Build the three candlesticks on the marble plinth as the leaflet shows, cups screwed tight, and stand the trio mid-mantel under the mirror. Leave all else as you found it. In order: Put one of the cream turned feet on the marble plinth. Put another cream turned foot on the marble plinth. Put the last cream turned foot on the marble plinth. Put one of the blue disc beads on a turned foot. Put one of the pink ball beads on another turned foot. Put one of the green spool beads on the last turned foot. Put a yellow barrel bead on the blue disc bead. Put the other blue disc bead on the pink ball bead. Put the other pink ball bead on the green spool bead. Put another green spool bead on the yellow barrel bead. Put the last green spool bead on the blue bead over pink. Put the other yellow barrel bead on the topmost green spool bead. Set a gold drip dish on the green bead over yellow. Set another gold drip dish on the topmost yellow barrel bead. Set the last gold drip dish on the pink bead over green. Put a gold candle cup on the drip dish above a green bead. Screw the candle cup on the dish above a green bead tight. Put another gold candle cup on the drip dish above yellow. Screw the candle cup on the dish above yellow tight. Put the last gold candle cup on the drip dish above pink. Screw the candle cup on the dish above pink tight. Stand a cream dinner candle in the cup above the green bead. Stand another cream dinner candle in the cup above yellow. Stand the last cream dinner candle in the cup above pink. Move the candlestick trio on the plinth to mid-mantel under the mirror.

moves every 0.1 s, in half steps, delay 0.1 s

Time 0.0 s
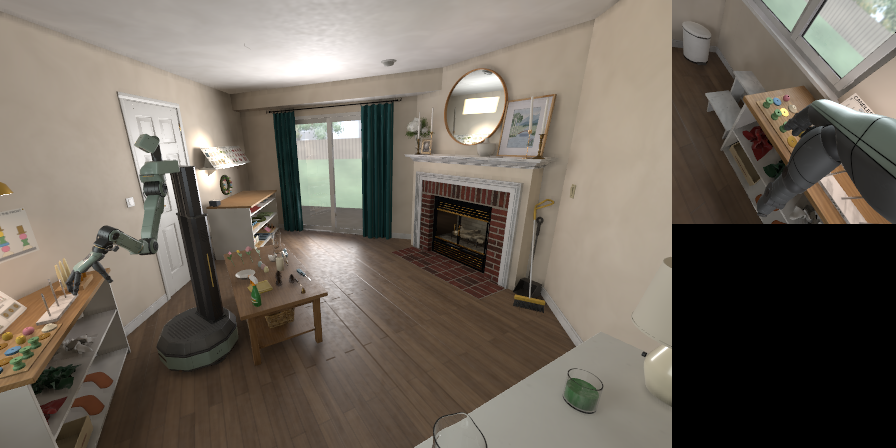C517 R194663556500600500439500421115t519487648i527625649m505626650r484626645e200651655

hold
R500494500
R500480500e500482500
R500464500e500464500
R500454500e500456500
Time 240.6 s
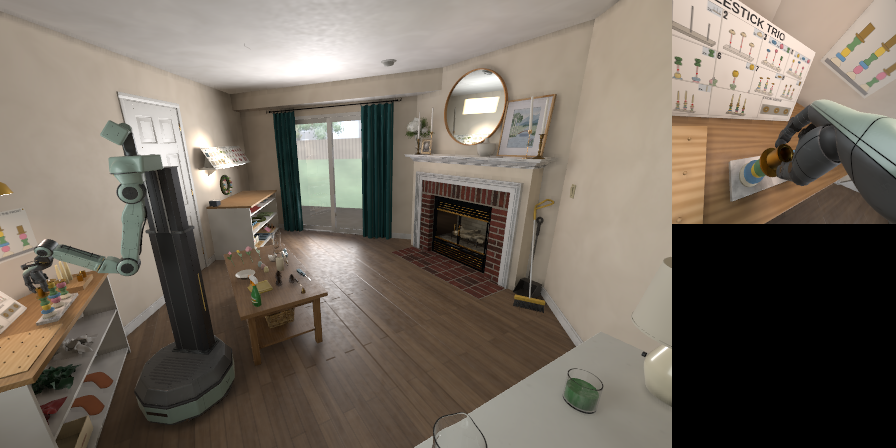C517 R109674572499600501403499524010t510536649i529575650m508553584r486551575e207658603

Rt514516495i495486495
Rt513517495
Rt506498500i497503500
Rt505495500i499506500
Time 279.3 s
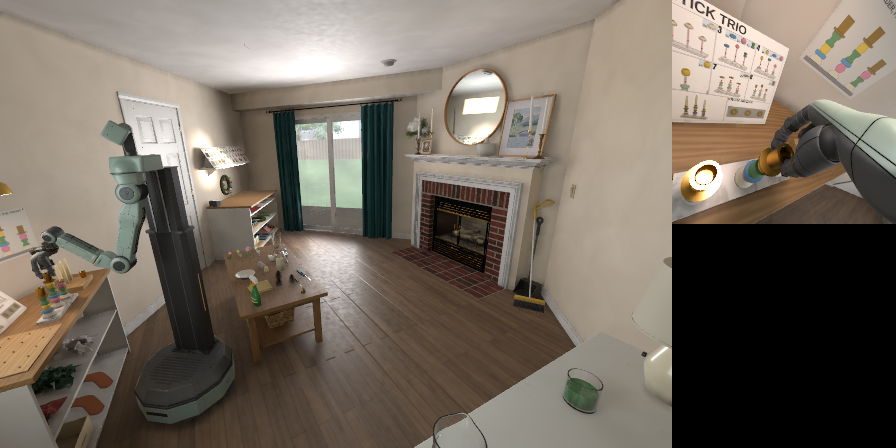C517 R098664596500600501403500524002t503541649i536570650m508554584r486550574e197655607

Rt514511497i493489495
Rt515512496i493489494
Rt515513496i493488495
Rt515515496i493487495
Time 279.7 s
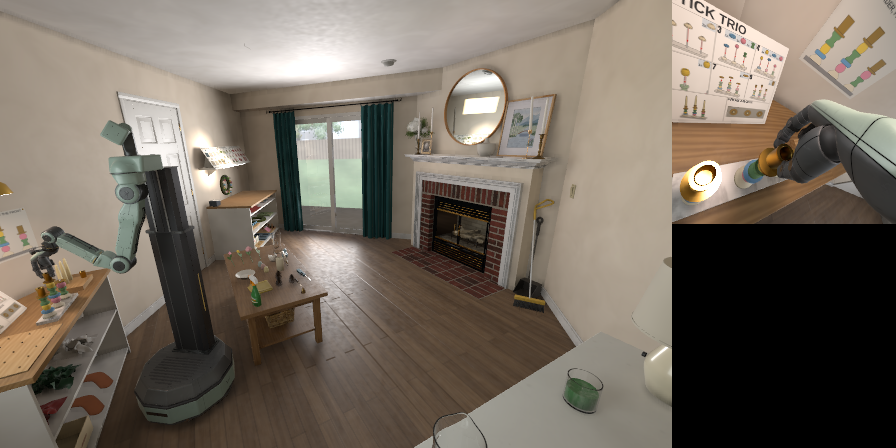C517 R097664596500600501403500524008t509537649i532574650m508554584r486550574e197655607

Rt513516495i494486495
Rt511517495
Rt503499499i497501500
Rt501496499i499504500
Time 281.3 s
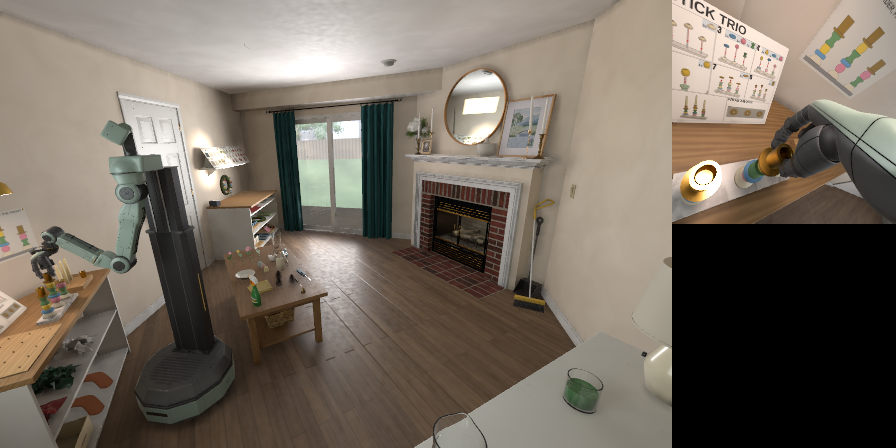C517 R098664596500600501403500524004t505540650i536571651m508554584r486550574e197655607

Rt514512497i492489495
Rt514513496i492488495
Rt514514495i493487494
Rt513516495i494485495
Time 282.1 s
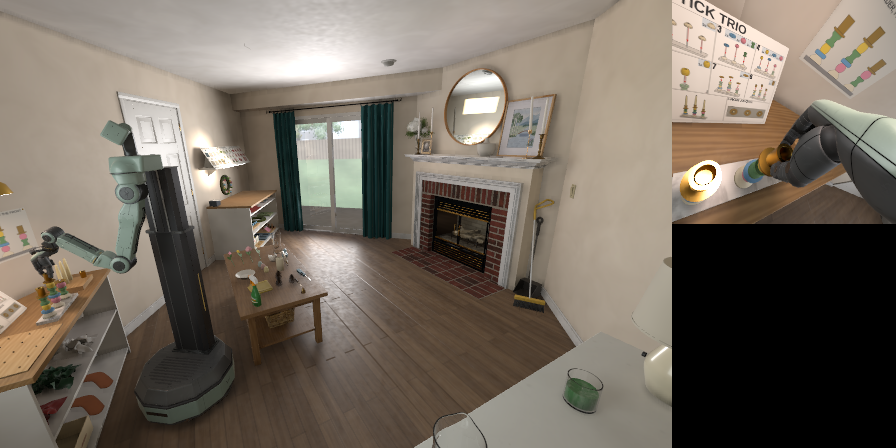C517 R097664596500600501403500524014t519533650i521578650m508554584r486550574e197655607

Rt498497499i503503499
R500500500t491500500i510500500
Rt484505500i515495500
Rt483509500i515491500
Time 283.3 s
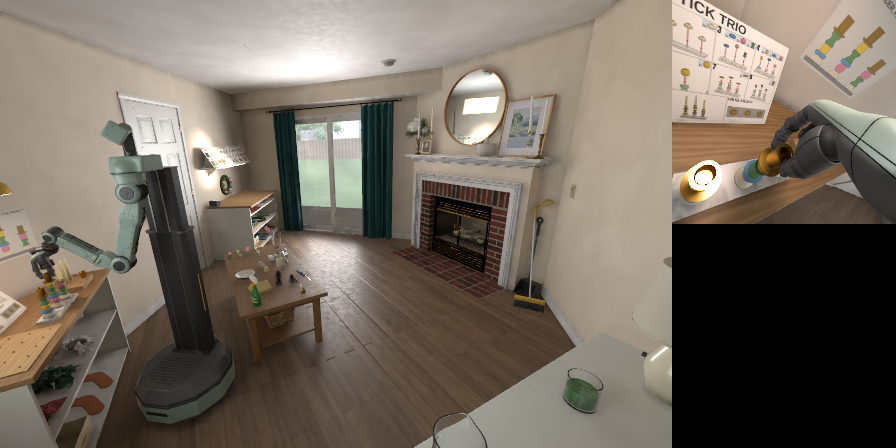C517 R097664596500600501403500524004t505540649i536571651m508554584r486550574e197655607

Rt515512496i492489494
Rt515514496i493488495
Rt514515496i494486495
Rt512517495i495485495
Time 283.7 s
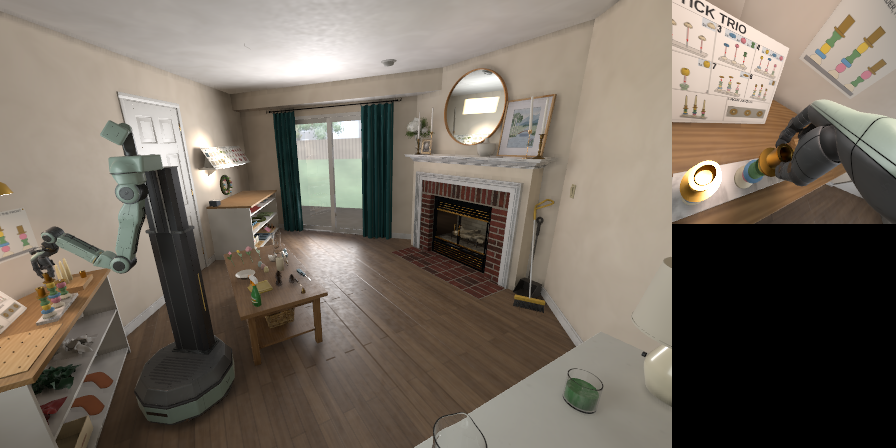C517 R097664596500600501403500524011t512535649i528576650m508554584r486550574e197655607

Rt510518495
Rt503499499i498502500
Rt501496499i500505500
Rt499496500i501505500
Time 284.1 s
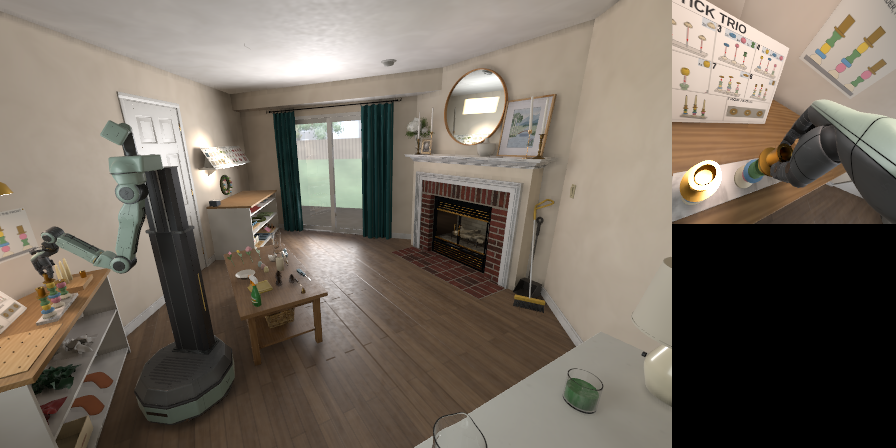C517 R097664596500600501403500524014t519533649i520578650m508554584r486550574e197655607

Rt493499500i507502500
Rt486503500i513497500
Rt483508500i516492500
Rt488510500i512491500
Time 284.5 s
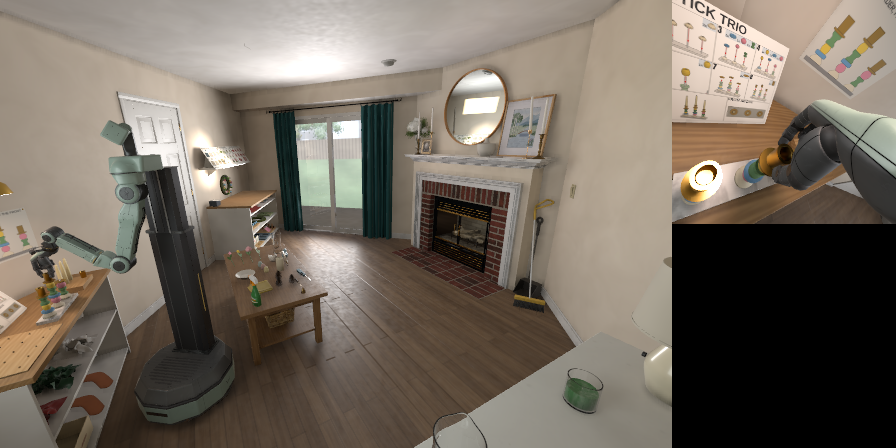C517 R098664596500600501403500524018t512530649i529582650m508554584r486550574e197655607

Rt497511500i503490499
Rt507513499i495487497
Rt512515498i492485495
Rt514510499i493489496
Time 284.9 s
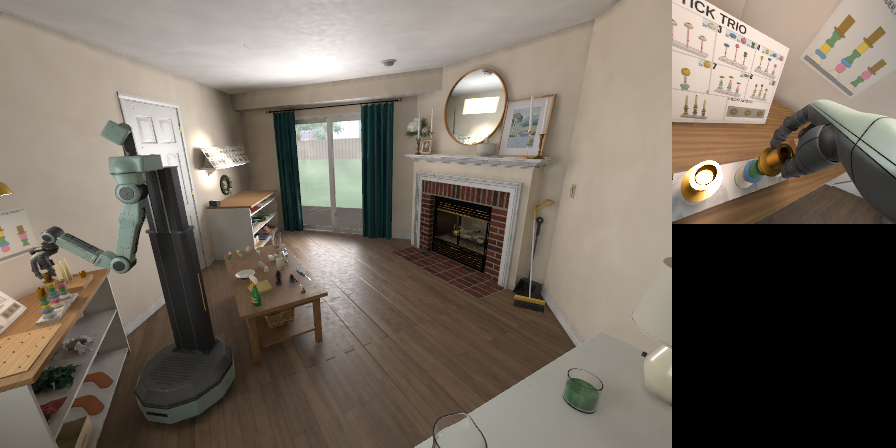C517 R098664596500600501403500524002t502541649i538570650m508554584r486550574e197655607

Rt514509499
Rt514509499i493489496
Rt514511498i493489496
Rt515512497i492489495
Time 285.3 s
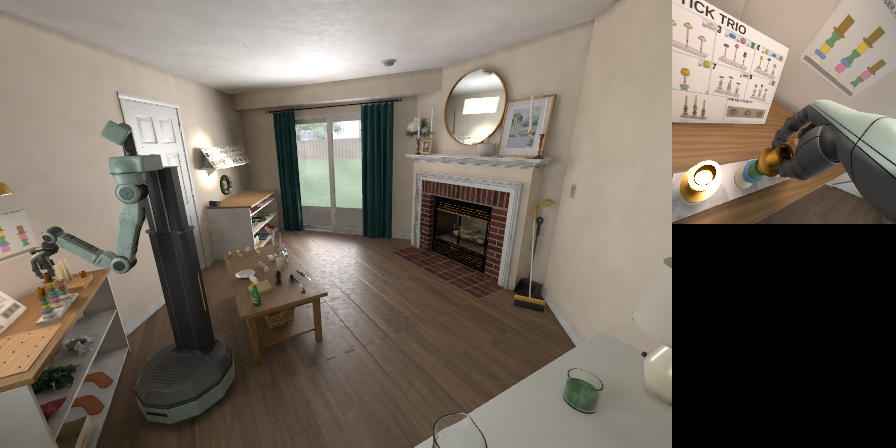C517 R097664596500600501403500524005t506539649i535572650m508554584r486550574e197655607

Rt515513496i492488495
Rt515514495i493487494
Rt514516495i495485495
Ri497485495
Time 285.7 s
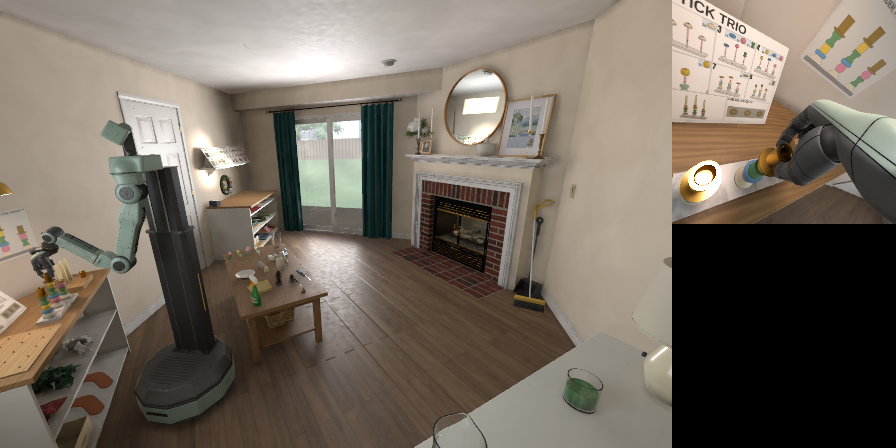C517 R097664596500600501403500524012t514534649i526577650m508554584r486550574e197655607

Rt504500500i497501500
Rt501497499i499504500
Rt500496499i500505500
Rt496498500i504503500
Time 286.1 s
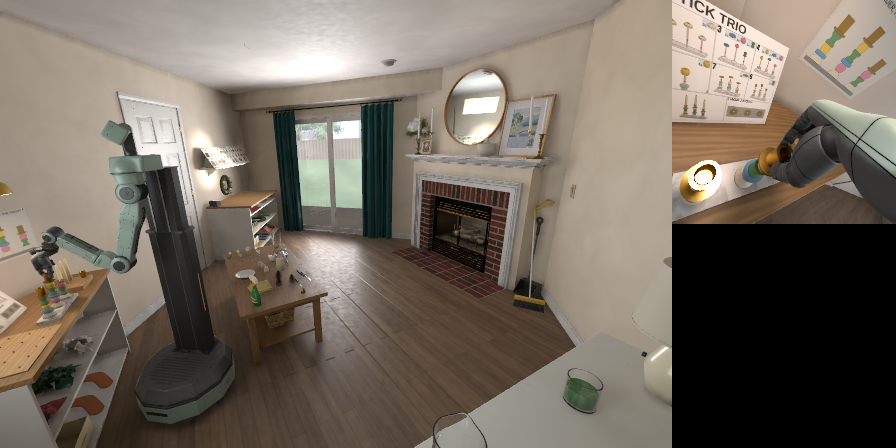C517 R098664596500600501403500524016t519531649i521580650m508554584r486550574e197655607

Rt489501500i511499500
Rt484506500i516494500
Rt484509500i514491500
Rt493510500i507491499
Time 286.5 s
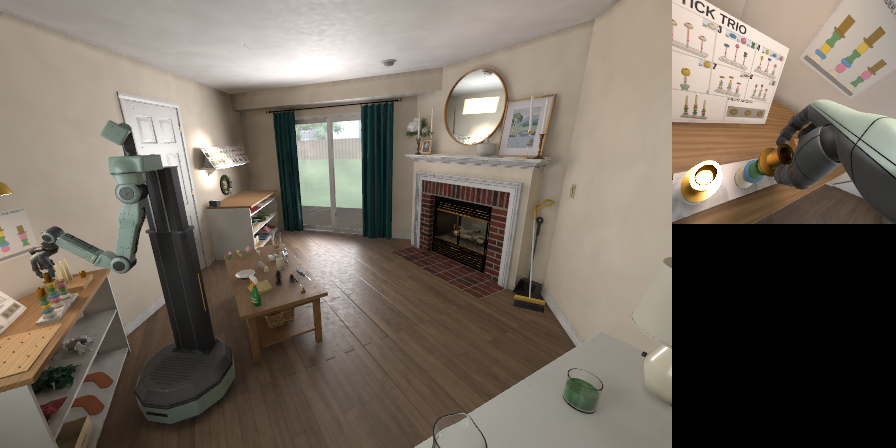C517 R098664596500600501403500524016t508531649i533580650m508554584r486550574e197655607

Rt504513500i498488498
Rt511515499i492485496
R500500500t513515498i492486496
Rt514509499i493489496
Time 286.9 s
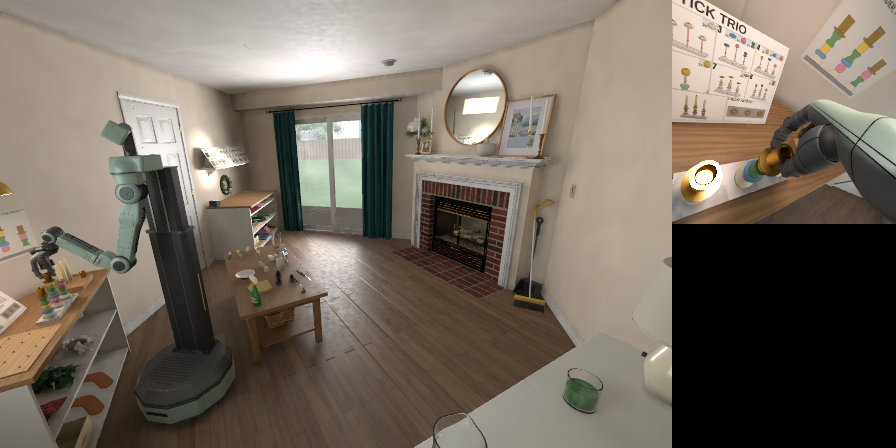C517 R098664596500600501403500524001t502541649i538570650m508554584r486550574e197655607

Rt514509499i493489496
Rt515510498i493489495
Rt515511497i493489495
Rt515513496i493488495
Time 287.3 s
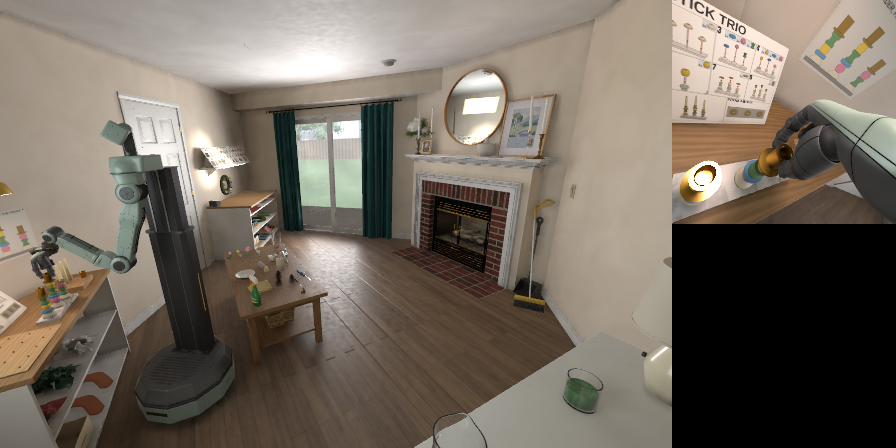C517 R097664596500600501403500524006t506538650i534572650m508554584r486550574e197655607

Rt515514496i493487495
Rt514516495i493486495
Ri495485495
Rt510518495
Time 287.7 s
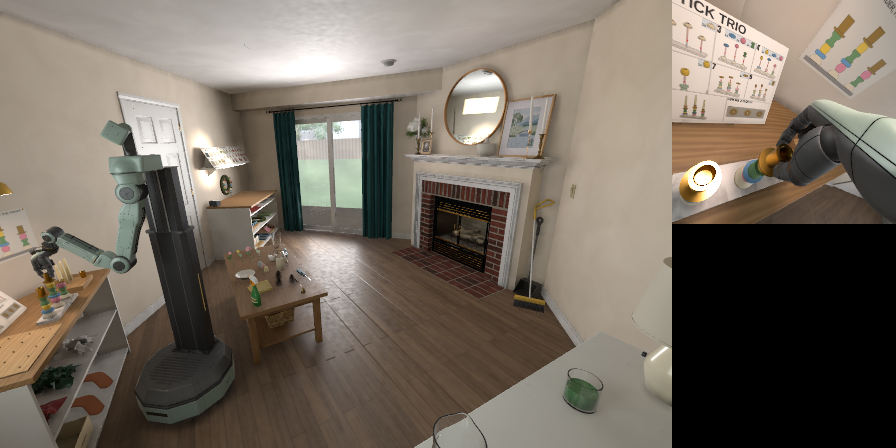C517 R097664596500600501403500524012t515534650i525577650m508554584r486550574e197655607

Rt502498500i498503500
Rt501496499i499505500
Rt499496500i502505500
R500500500t492499500i508501500
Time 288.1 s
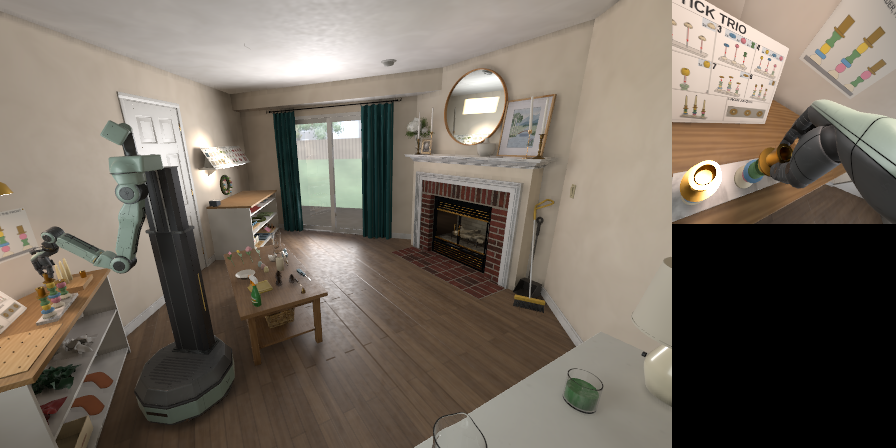C517 R098664596500600501403500524017t519531649i521580650m508554584r486550574e197655607

Rt485504500i514496500
Rt483509500i516492500
Rt489510499i510491499
Rt499511499i501490498
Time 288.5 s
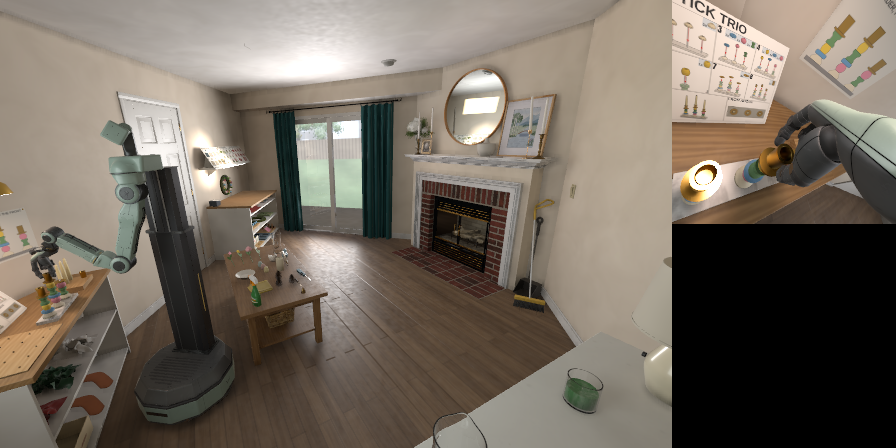C517 R098664596500600501403500524014t504533650i536578651m508554584r486550574e197655607

Rt509514499i494487497
Rt513515499i492485496
Rt514509500i493489497
Rt514509499
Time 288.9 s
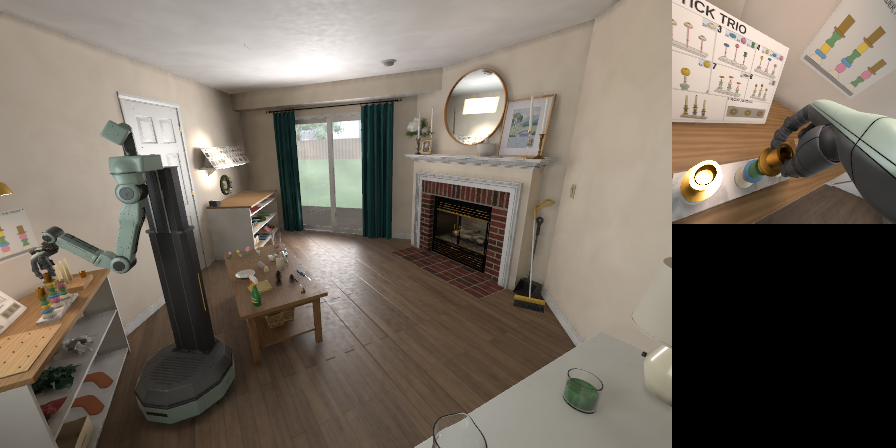C517 R098664596500600501403500524001t503541649i537570650m508554584r486550574e197655607

Rt514510498i493489495
Rt514511497i493489495
Rt514512497i492488495
Rt514514496i492488495
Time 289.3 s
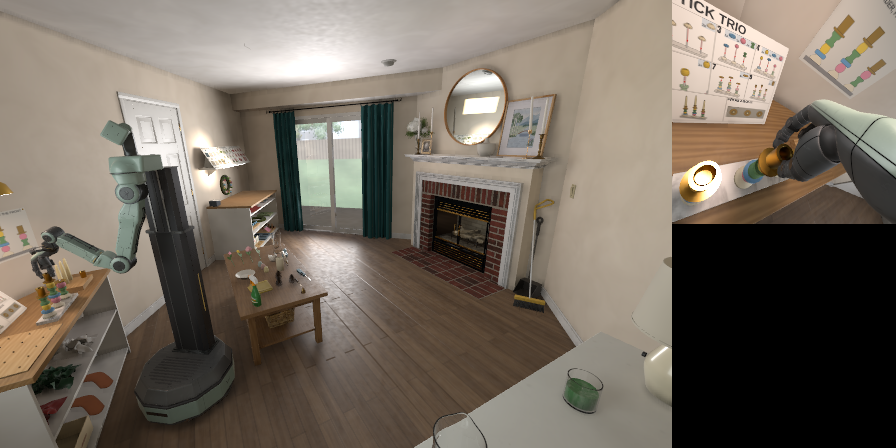C517 R097664596500600501403500524007t508537650i533573650m508554584r486550574e197655607

Rt514515495i494486495
Rt513517495i496485495
Ri498485495
Rt503499500i497502500
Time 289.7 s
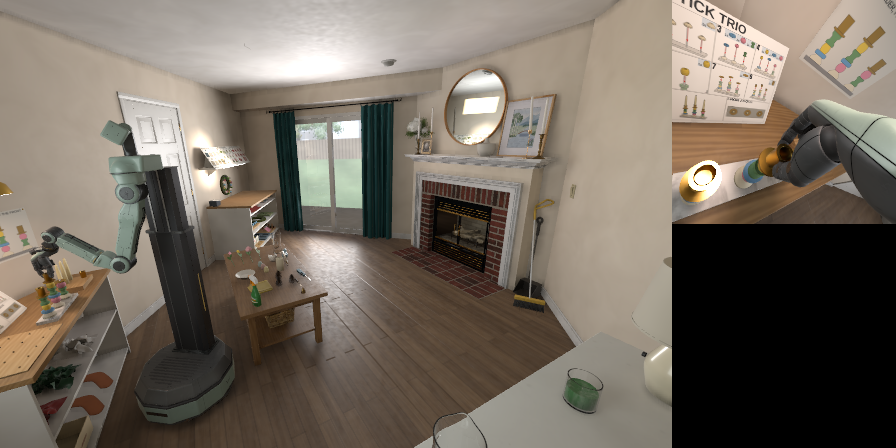C517 R097664596500600501403500524013t517533650i524577650m508554584r486550574e197655607

Rt501496499i498505500
Rt500496499i500505500
Rt495498500i505502500
Rt488502500i512498500
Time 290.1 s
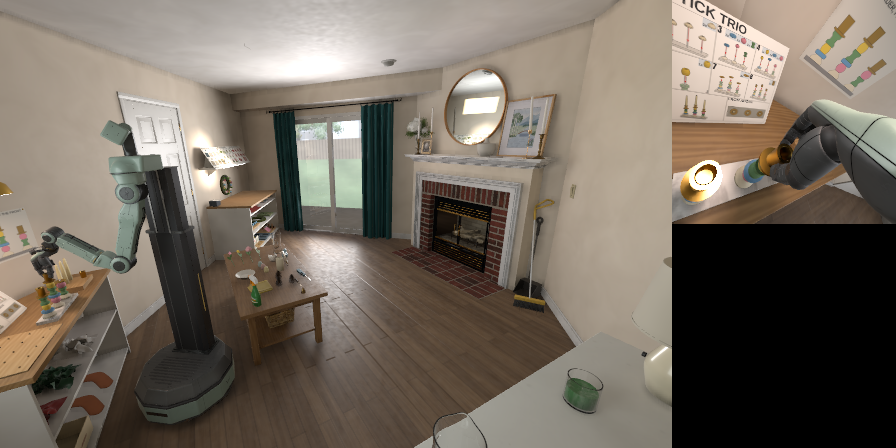C517 R098664596500600501403500524019t519530649i521582650m508554584r486550574e197655607

Rt483507500i516493500
Rt485510500i513491500
Rt495510500i505491499
Rt506513499i497488497
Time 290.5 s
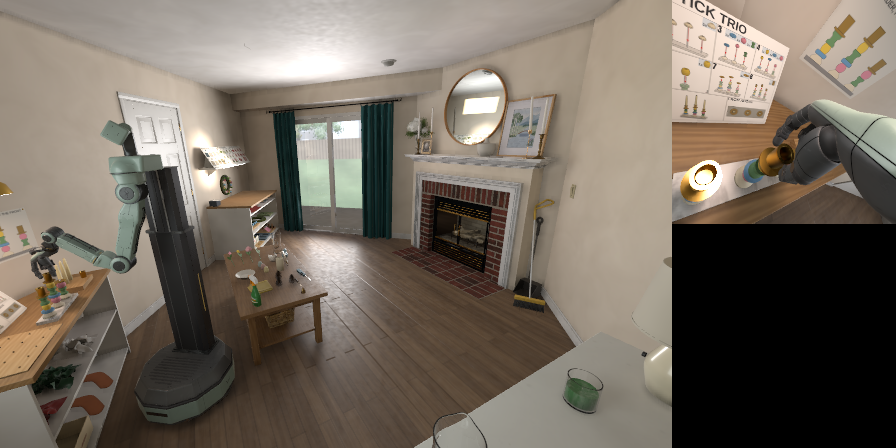C517 R098664596500600501403500524011t501535649i538576651m508554584r486550574e197655607

Rt512515499i492485496
Rt514510500i493488497
Ri493489496
Rt514510499
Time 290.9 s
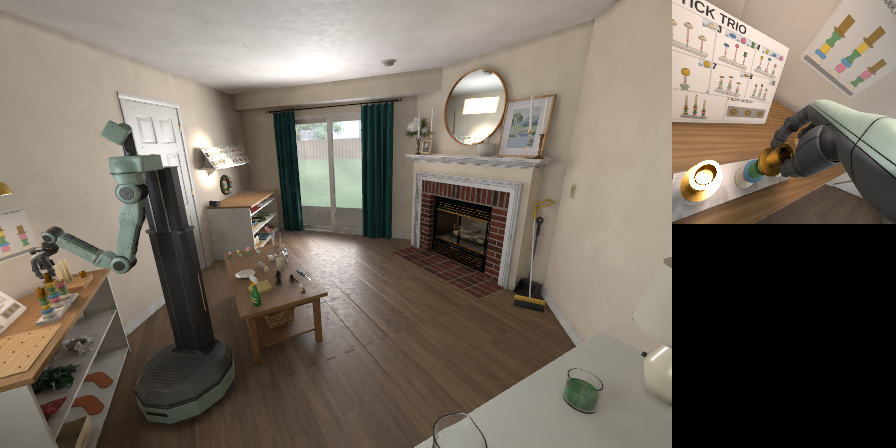C517 R098664596500600501403500524002t503541649i537570650m508554584r486550574e197655607

Rt514511497i493489495
Rt514512496i492488494
Rt514513496i491488495
Rt514514496i492487495
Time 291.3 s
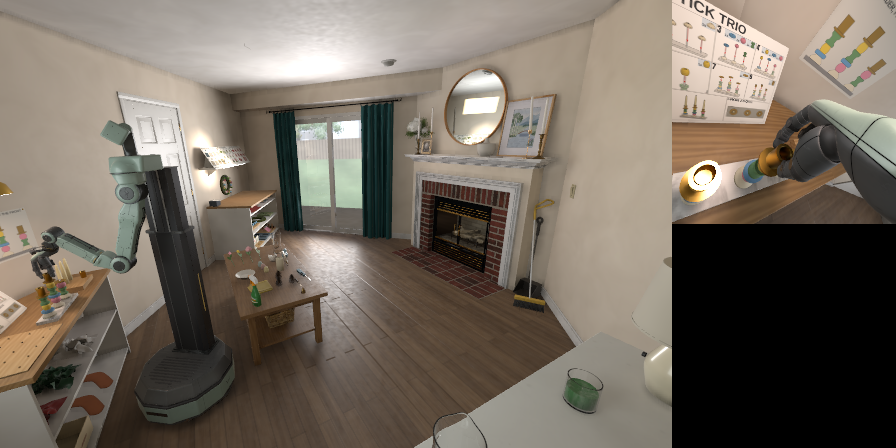C517 R097664596500600501403500524008t509537649i532574650m508554584r486550574e197655607

Rt513516495i494486495
Rt512517495i497485495
Rt504500499i497501500
Rt502498499i499503500
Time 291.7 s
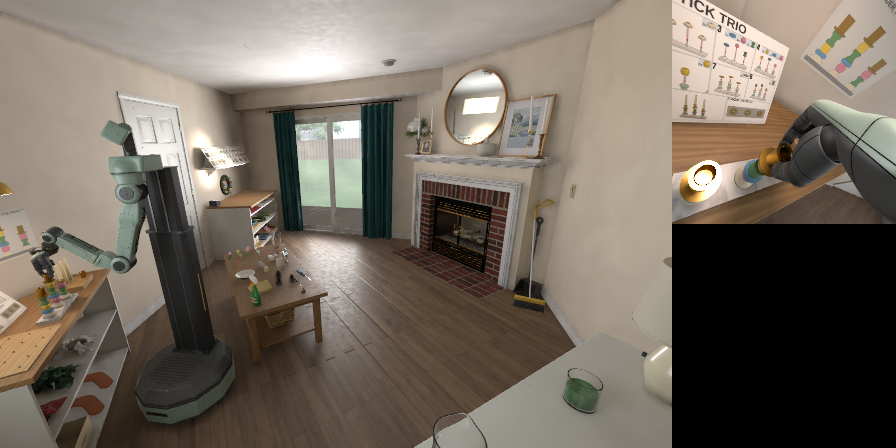C517 R097664596500600501403500524013t518533650i522577650m508554584r486550574e197655607

Rt501496499i500505500
Rt497497500i503503500
R500500500t490500500i509500500
Rt484505500i515495500
